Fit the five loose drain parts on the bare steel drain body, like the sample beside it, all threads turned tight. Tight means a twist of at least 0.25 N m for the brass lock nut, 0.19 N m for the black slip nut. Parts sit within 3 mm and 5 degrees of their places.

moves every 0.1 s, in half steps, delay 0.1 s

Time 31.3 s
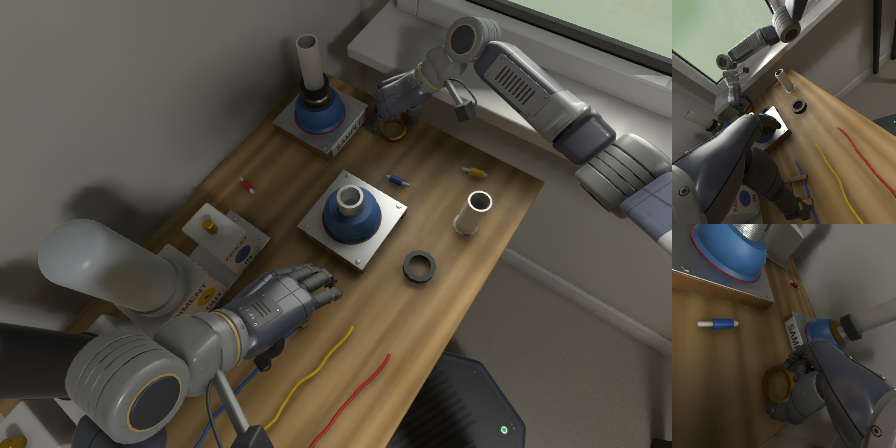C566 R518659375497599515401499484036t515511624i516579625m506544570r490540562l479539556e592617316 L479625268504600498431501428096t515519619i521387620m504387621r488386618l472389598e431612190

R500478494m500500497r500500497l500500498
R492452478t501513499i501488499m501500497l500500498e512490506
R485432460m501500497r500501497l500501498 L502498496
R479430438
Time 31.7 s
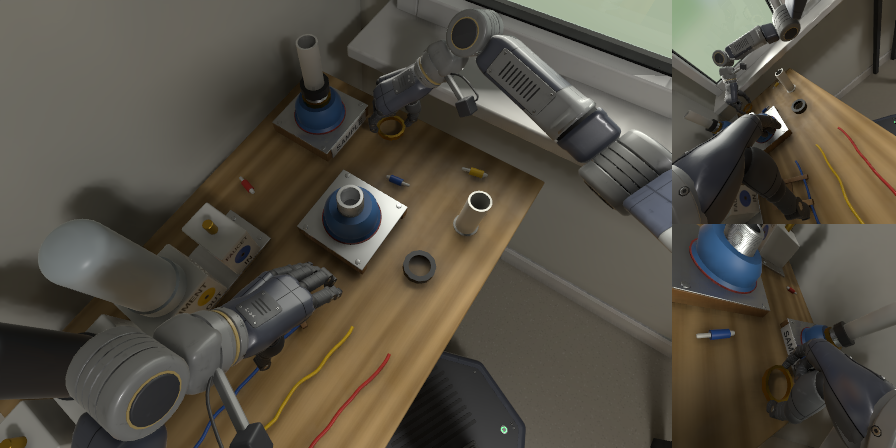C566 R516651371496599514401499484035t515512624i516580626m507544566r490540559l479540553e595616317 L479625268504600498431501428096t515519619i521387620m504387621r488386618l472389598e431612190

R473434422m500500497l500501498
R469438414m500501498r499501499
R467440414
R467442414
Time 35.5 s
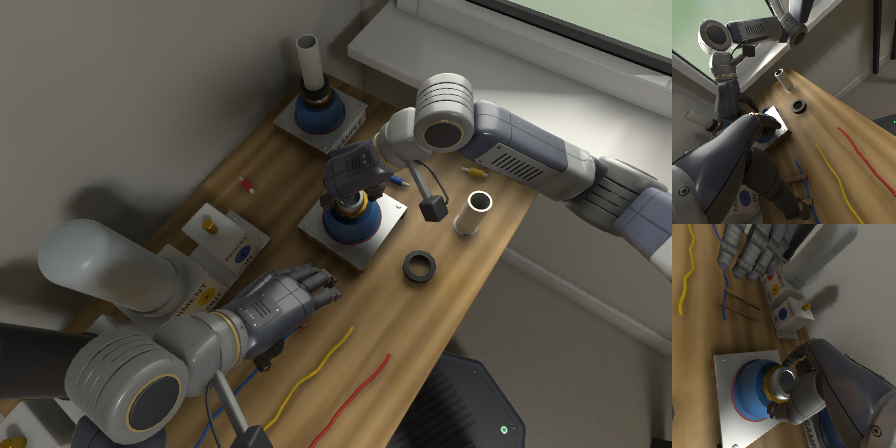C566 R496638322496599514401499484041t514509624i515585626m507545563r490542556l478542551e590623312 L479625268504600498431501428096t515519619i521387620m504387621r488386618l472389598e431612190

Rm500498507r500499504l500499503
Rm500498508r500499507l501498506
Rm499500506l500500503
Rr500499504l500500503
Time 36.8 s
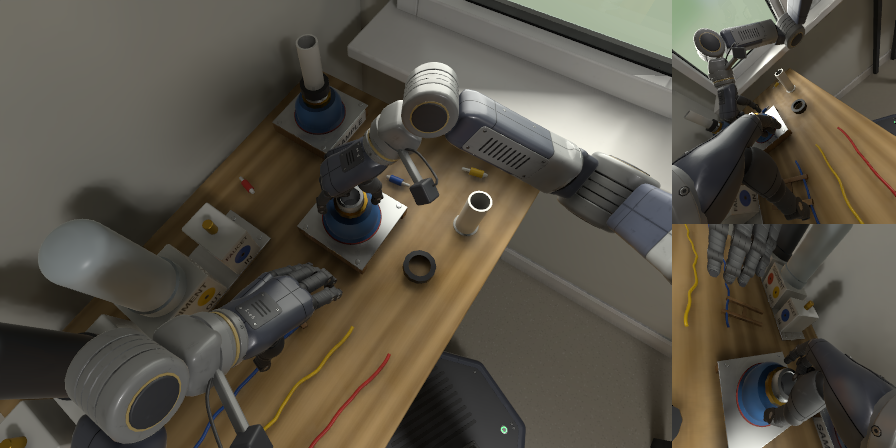C566 R493640319500600500401500484053t515500624i515592626m506544574r490540566l479539559e585622313 L479625268504600498431501428096t515519619i521387620m504387621r488386618l472389598e431612190

R457496467
R454496487t498507501
R452496505t496508501
R458498525t494508501
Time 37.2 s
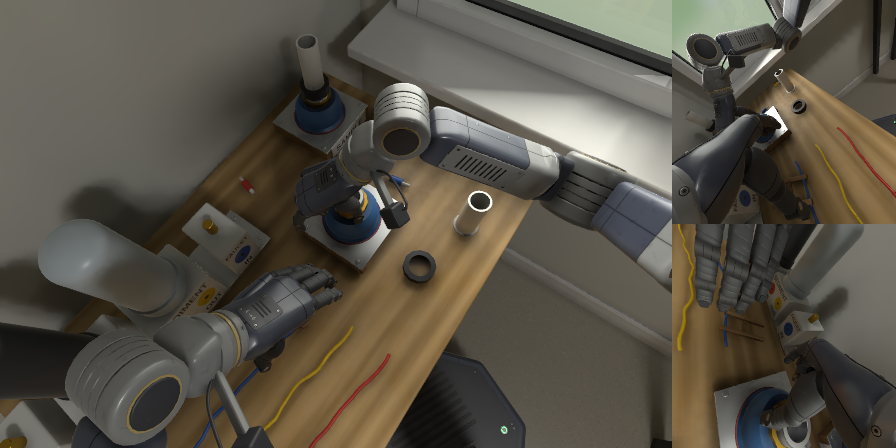C566 R483639313500600500401500484054t520499624i515592626m506544574r490540566l479539560e577620314 L479625268504600498431501428096t515519619i521387620m504387621r488386618l472389598e431612190

R471500542t491505500e478476516
R493500552t490501500
R513500554t491497499
R533500546t493492499
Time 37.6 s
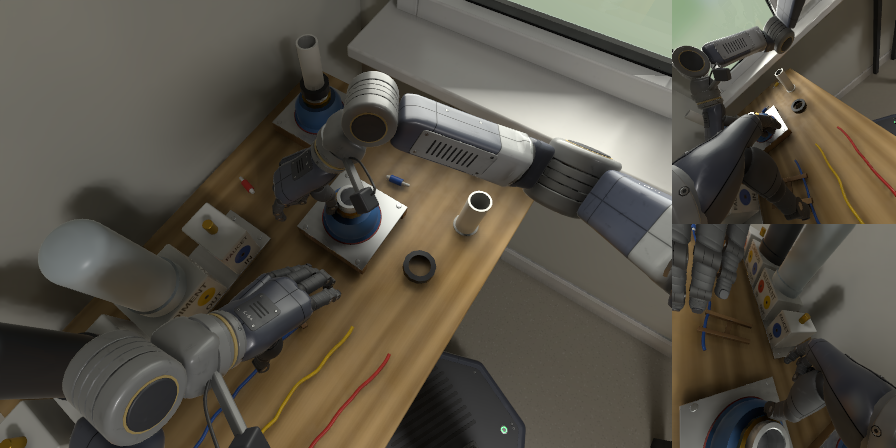C566 R477639319500600500401500484042t517511625i515592626m506544574r490540566l479539560e574616317 L478625268504600498431502428096t515519619i521387620m504387621r488386618l472389598e431612190

R546502531t496488499
R552502509t501485499
R552502491t504485499
R544502471t508488499
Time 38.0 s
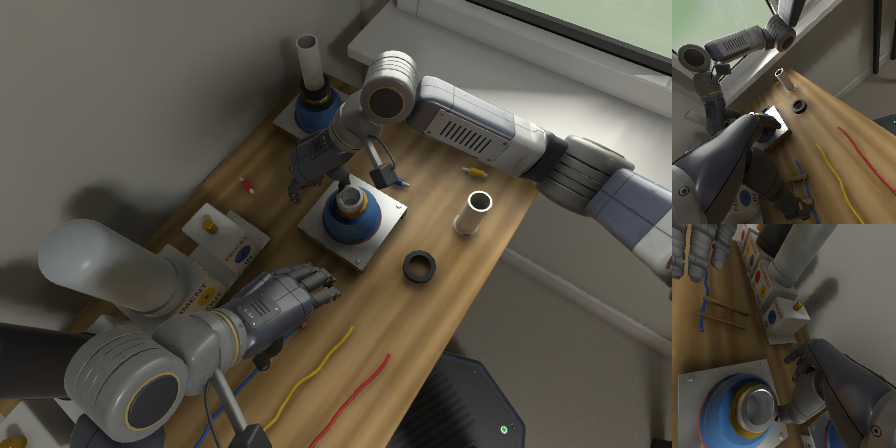C566 R486640327500600500401500484050t503503623i515592626m506544574r490540566l479539560e581619316 L479625269504600498431501428096t515519619i521387620m504387621r488386618l472389598e431612190

R531500460t511494500
R513500454t512499501
R495500452t511502501
R477498458t508505501e484496502
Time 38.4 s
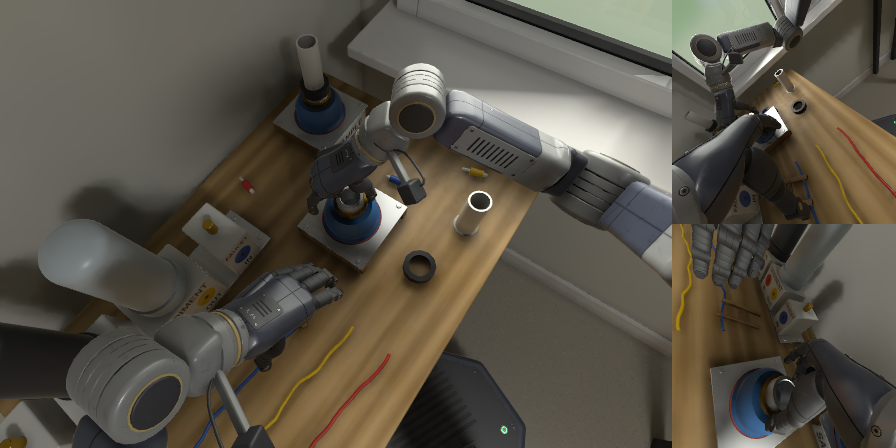C566 R491640319500600500401500484060t514493623i515592626m506544574r490540566l479539560e584622313 L479625268504600498431501428096t515519619i521387620m504387621r488386618l472389598e431612190

R466498469t504507501
R458498487t501507501
R456498503t498506500
R462498523t496505500
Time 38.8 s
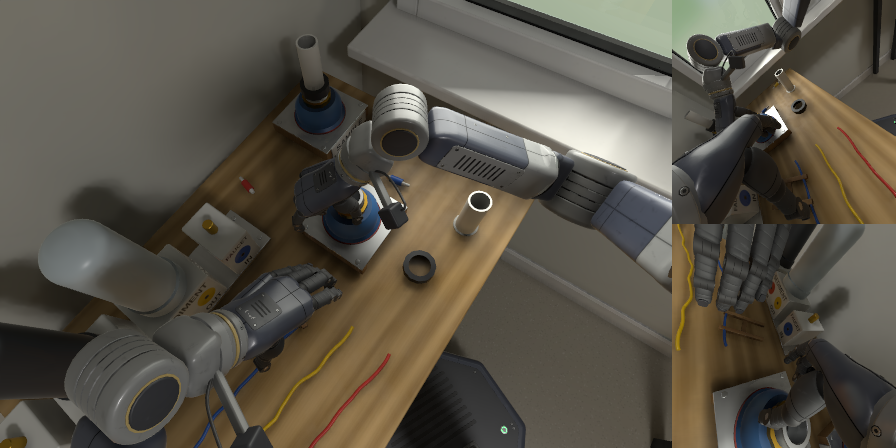C566 R483640313500600500401500484054t523499624i515592626m506544574r490540566l479539560e577620315 L479625268504600498431501428096t515519619i521387620m504387621r488386618l472389598e431612190

R473498538t493504500
R493500548t491501500
R513502552t489498500
R533502546t489493500
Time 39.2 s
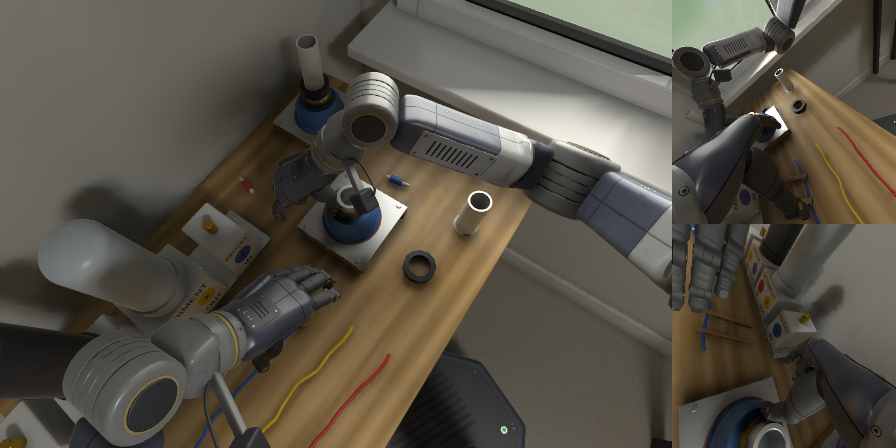C566 R477639320500600500401500484042t521511625i515592626m506544574r490540566l479539560e574616317 L478625268504600498431502428096t515519619i521387620m504387621r488386618l472389598e431612190

R549502535t491487499
R558502513t496482499
R556502489t502483499e542516491
R544502469t506487499
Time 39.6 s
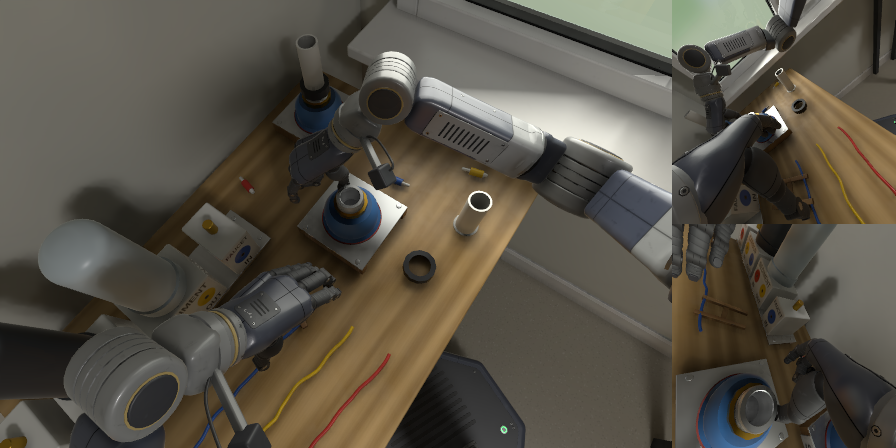C566 R486640327500600500401500484050t504503624i515592626m506544574r490540566l479539560e582619316 L479625269504600498431501428096t515519619i521387620m504387621r488386618l472389598e431612190

R529500458t509494500
R513500454t510499500
R497500452t510503501
R479500456t508506501
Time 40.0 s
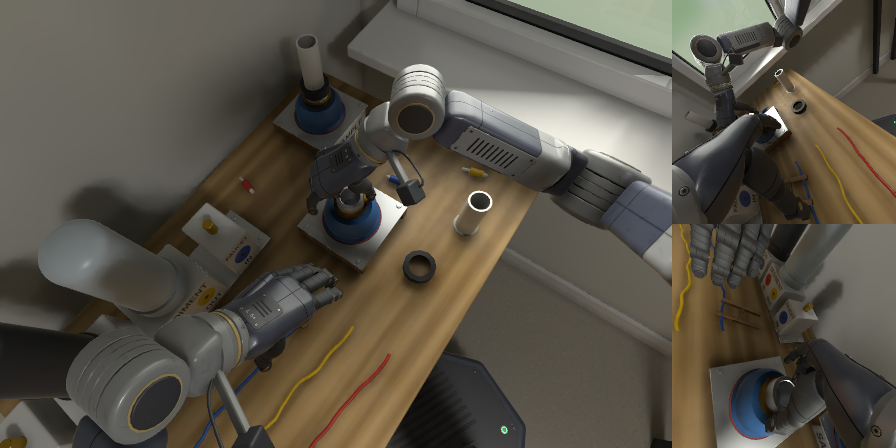C566 R491640319500600500401500484061t513492623i515592626m506544574r490540566l479539560e584622313 L479625268504600498431501428096t515519619i521387620m504387621r488386618l472389598e432612190

R467498466t505508501
R458498485t501508501
R454498503t498507501
R462500523t495506501
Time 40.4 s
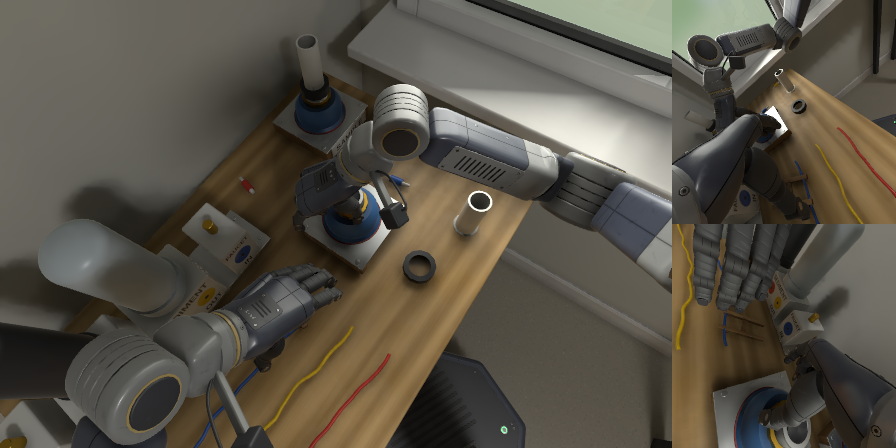C566 R484640313500600500401500484055t522498624i515592626m506544574r490540566l479539560e579621314 L479625268504600498431501428096t515519619i521387620m504387621r488386618l472389598e431612190

R473500538t492505500
R493500548t490502500
R513500552t489498499
R533502546t490493499e524494508
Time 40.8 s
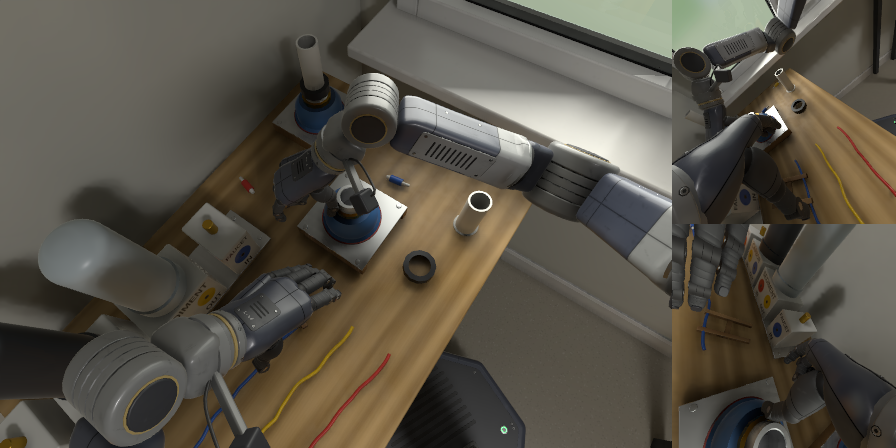C566 R477640321500600500401500484041t520512625i515592626m506544574r490540566l479539560e574617316 L478625268504600498431502428096t515519619i521387620m504387621r488386618l472389598e431612190

R549502533t492488499
R556502509t498484499
R556502487t503484499
R546502471t506488499
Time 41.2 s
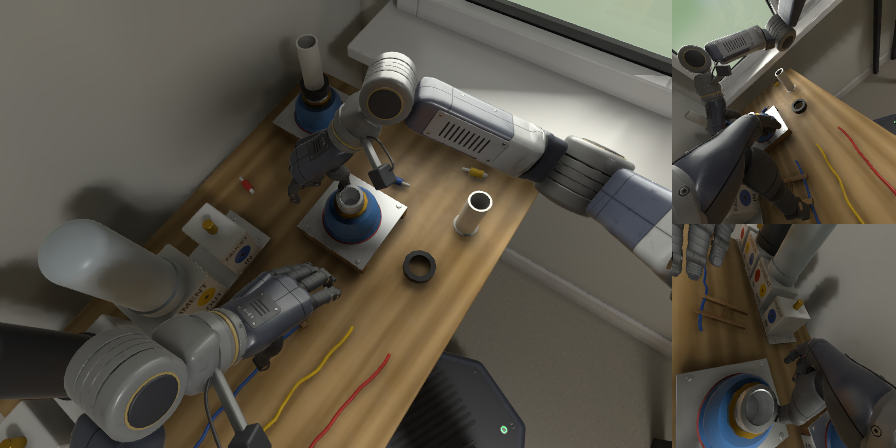C566 R486640327500600500401500484050t505503623i515592626m506544574r490540566l479539560e582619315 L479625269504600498431501428096t515519619i521387620m504387621r488386618l472389598e432612190

R531502462t508494500
R516502470t509499501
Rt509502501
Rt508505501
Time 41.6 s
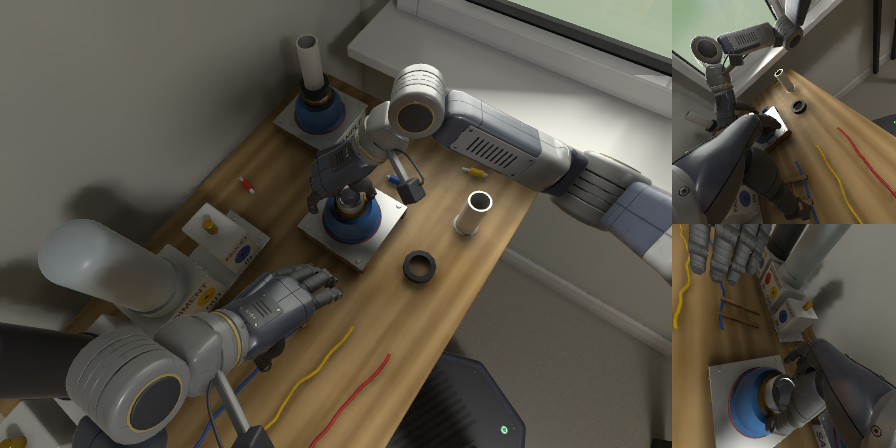C566 R491640321500600501401500484060t510493623i515592626m506544574r490540566l479539560e585622313 L479625268504600498431502428096t515519619i521387620m504387621r488386618l472389598e432612190

R502500496t506507501
Rt504508501
Rt503509501
Rt501509501m500500501
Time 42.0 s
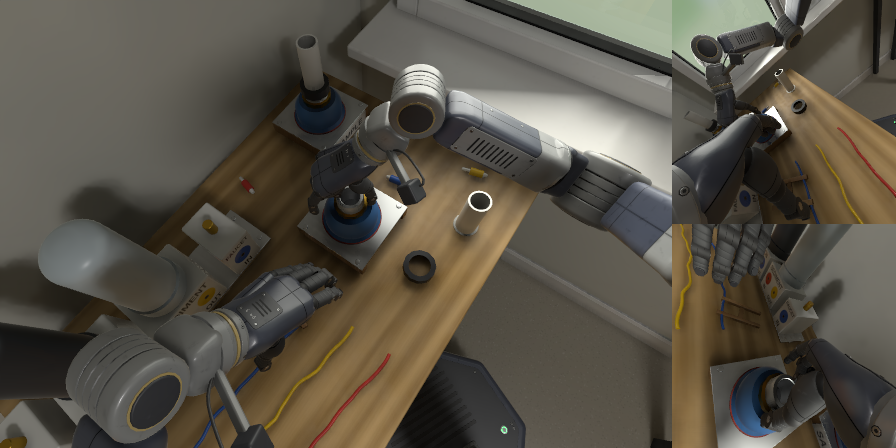C566 R491640321500600500401500484057t518496624i515592626m506544574r490540566l479539560e585621313 L479625268504600498431501428096t515519619i521387620m504387621r488386618l472389598e432612190

Rt500510501
R498500492t499511501
R496502474t499512501
R487502458t499513501
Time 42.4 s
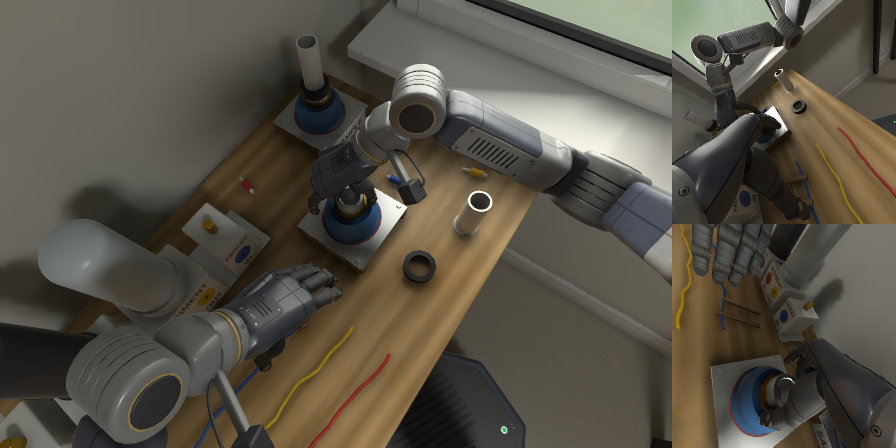C566 R492640321500600500401500484057t518496624i515592626m506544574r490540566l479539560e585621313 L479625268504600498431501428096t515519619i521387620m504387621r488386618l472389598e432612190

R473500456t499514501
R461500467t498514501
R454500485t496514501
R454500505t495512500
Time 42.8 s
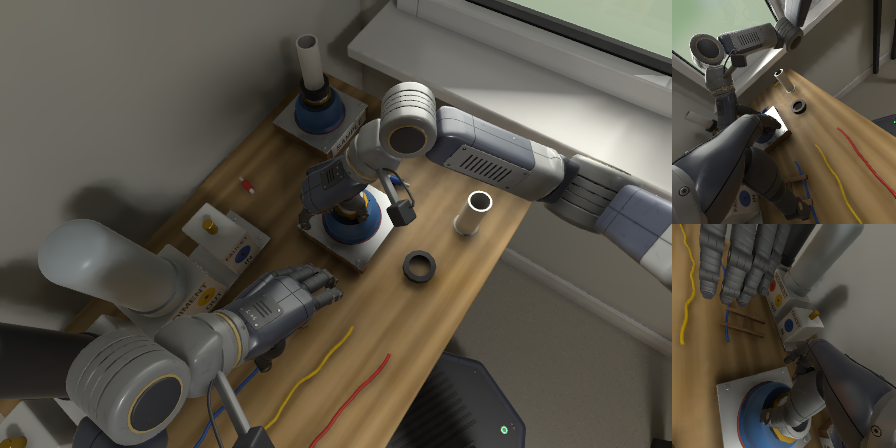C566 R485640313500600500401500484051t520502624i515592626m506544575r490540566l479539560e579621313 L479625268504600498431501428096t515519619i521387620m504387621r488386618l472389598e432612190

R462502527t494508500
R475502540t493504500e482480514
R495502546t494500500
R513502548t495497500
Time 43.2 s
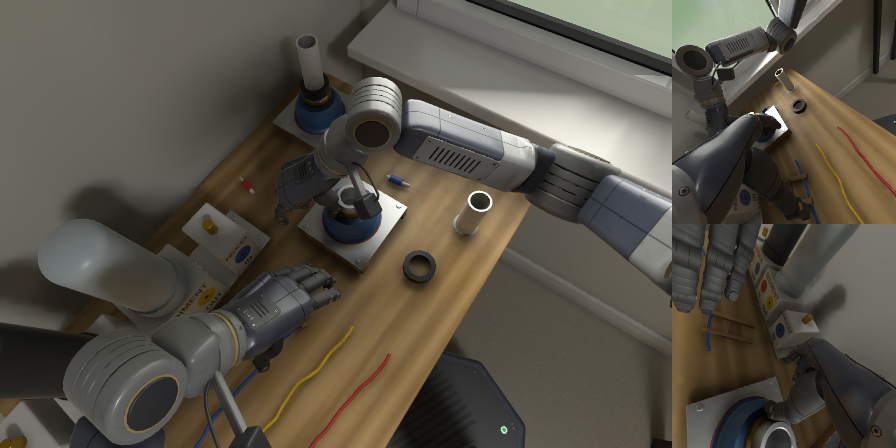C566 R477640319501600500401501484041t516511625i515592626m506544575r490540566l479539560e574617316 L478625268504600498431502428096t515519619i521387620m504387621r488386618l472389598e431612190

R533504542t496493500
R548504529t498490500
R556504507t501486499
R556506487t505483499
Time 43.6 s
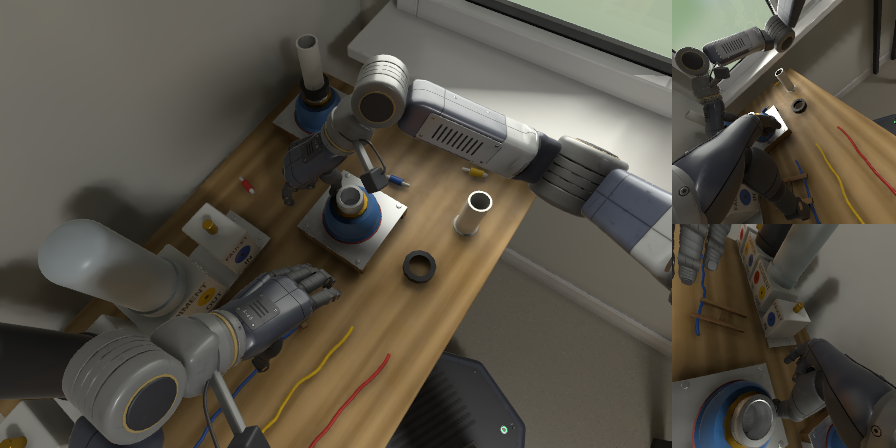C566 R483640327500600501401500484039t508514624i515592626m506544575r490540566l479539560e579618316 L478625268504600498431502428096t515519619i521387620m504387621r488386618l472389598e431612190

R546506467t508484499
R531504454t512489500
R513502448t512497501
R493500448t510502501e498506496
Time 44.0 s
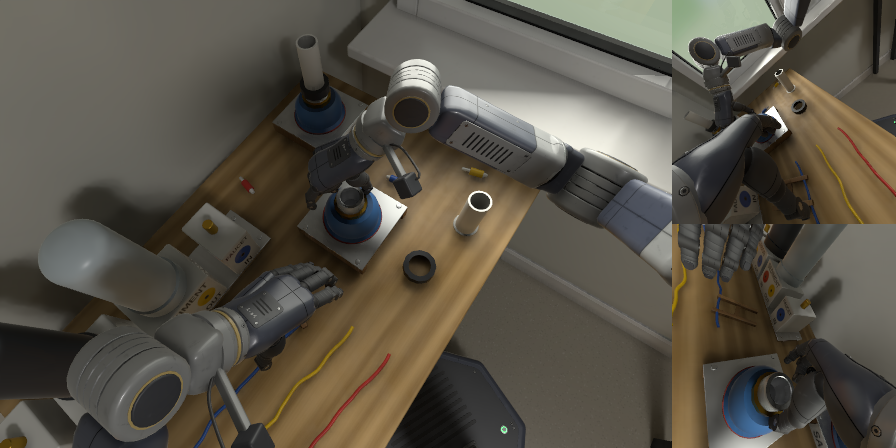C566 R491640321500600501401500484059t511494623i515592626m506544574r490540566l479539560e584622313 L479625268504600498431501428096t515519619i521387620m504387621r488386618l472389598e432612190

R477500456t506505501
R466498471t502507501
R456498483t499508501
R452498501t497508500
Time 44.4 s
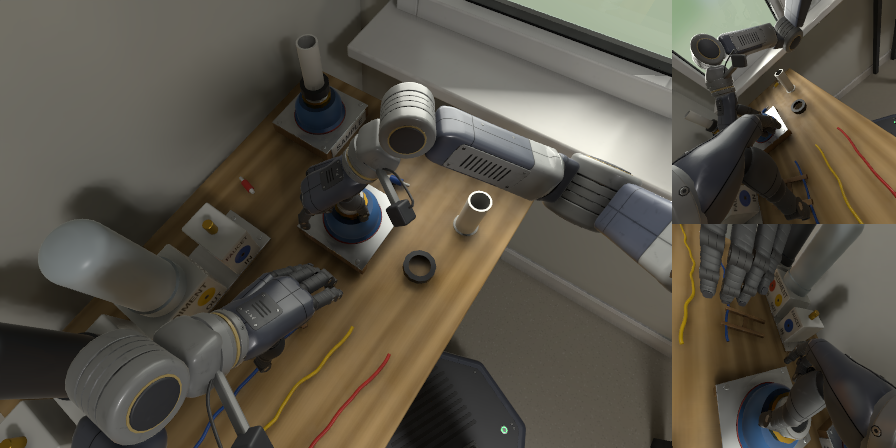C566 R485640313500600500401500484057t521496624i515592626m506544575r490540566l479539560e579621314 L479625268504600498431501428096t515519619i521387620m504387621r488386618l472389598e431612190

R456500523t496508500
R469500540t494506500
R493500554t492503500
R515502556t492500500
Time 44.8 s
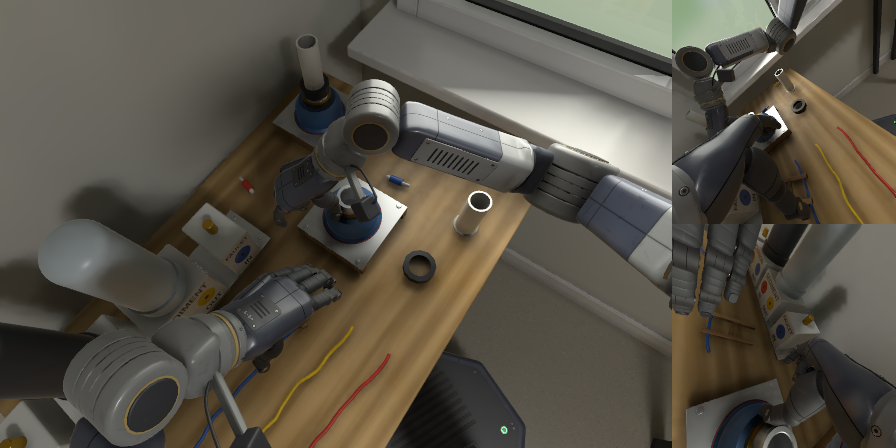C566 R476640319500600500401500484047t520506624i515592626m506544575r490540566l479539560e573617316 L478625268504600498431502428096t515519619i521387620m504387621r488386618l472389598e431612190

R537502547t493496500
R555502533t495492500
R562504511t498489500e546514495
R560506487t503488500
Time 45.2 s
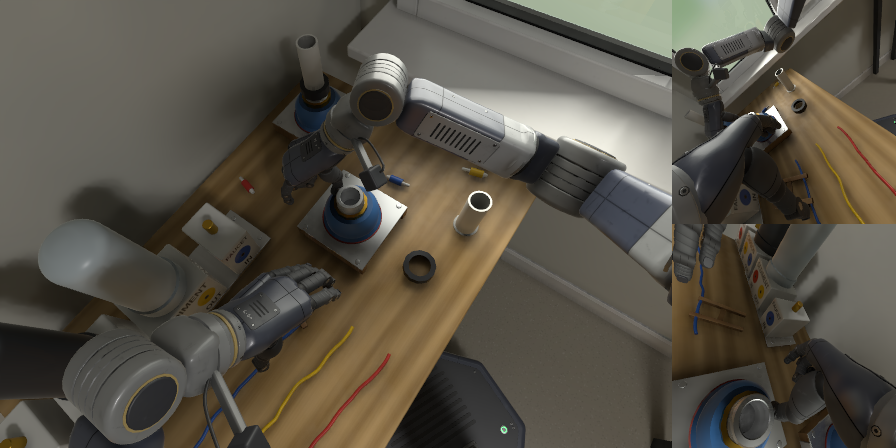C566 R483640328500600500401500484043t510510624i515592626m506544575r490540566l479539560e579618316 L478625268504600498431502428096t515519619i521387620m504387621r488386618l472389598e431612190

R549506465t506489500
R535504451t509492500
R515502444t511497500
R495500444t508502501
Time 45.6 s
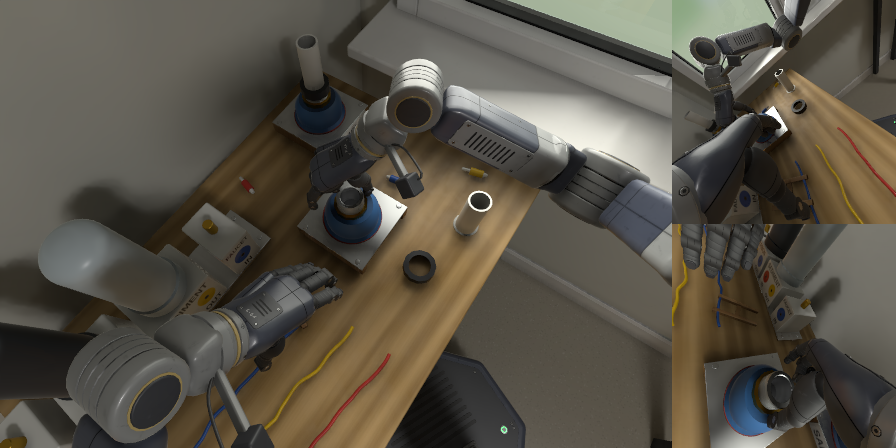C566 R492640321500600501401500484057t512496623i515592626m506544574r490540566l479539560e585622313 L479625268504600498431501428096t515519619i521387620m504387621r488386618l472389598e431612190

R475500452t504504501
R461500467t501505501
R454500485t500505501
R452500505t499506500
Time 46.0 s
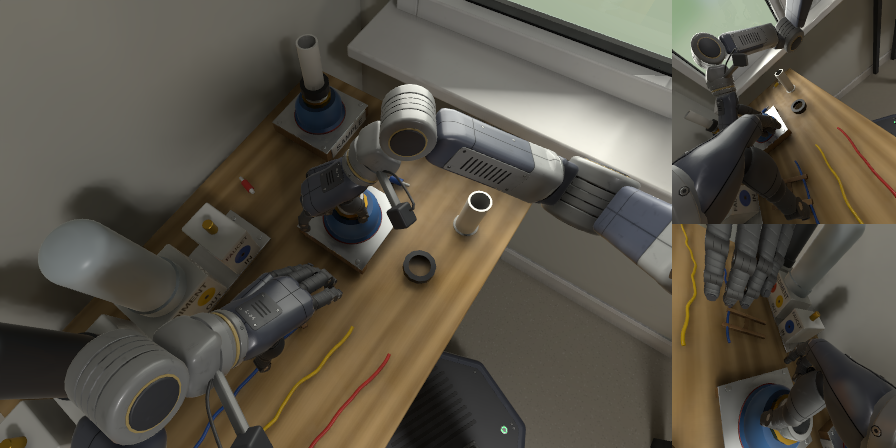C566 R485640312500600500401500484056t518497624i515592626m506544575r490540566l479539560e578622313 L479625268504600498431501428096t515519619i521387620m504387621r488386618l472389598e431612190

R458500527t498506500
R471500544t496506500e478474516
R491500556t493504500
R513502558t492500500
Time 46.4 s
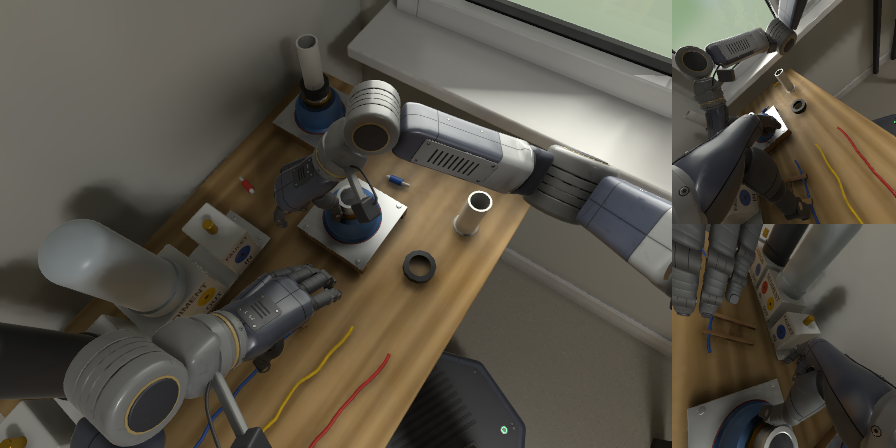C566 R477640318501600500401501484048t521505624i515593626m506544575r490540566l479539560e573616316 L478625268504600498431502428096t515519619i521387620m504387621r488386618l472389598e431612190

R537502547t493496500
R555504535t493492500
R564504513t495486500
R564506489t501483499
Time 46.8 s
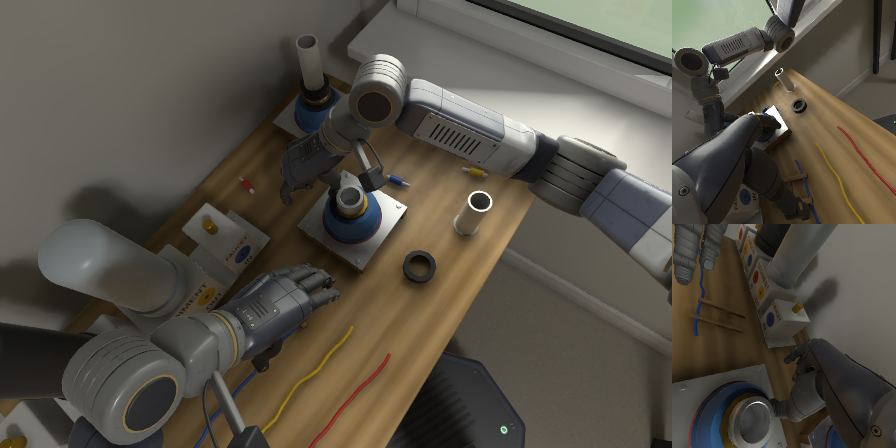C566 R483640327500600500401500484040t510513625i515593626m506544575r490540566l479539560e579618316 L478625268504600498431502428096t515519619i521387620m504387621r488386618l472389598e431612190

R554506469t505481499
R543506457t508476499
R525504466t513484499
R510500486t511495500
